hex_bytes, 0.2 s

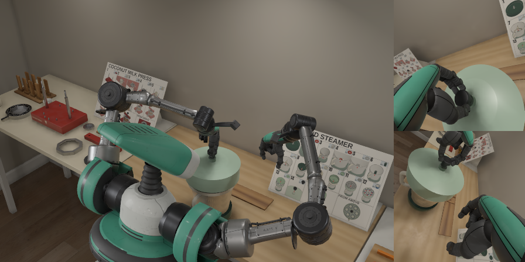R 241 922 1246, 0 100 -1, -61 1 80, 35, tips 15 12 125, 15 81 126, 6 44 74, -10 40 66, -21 39 60. L 42 931 1328, -1 100 0, -18 0 -98, 27, tips 16 -25 124, 24 -66 126, 6 -67 125, -10 -40 59, -21 -40 53. Base. Camera 1234, -1 54 84, 100 2 0

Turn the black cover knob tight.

800800800800800800A338008008008008008008008008008008008008008008008068018017F87FCD1CDFF8008008008008008008008008008017F47F07FC7F67F1800800800
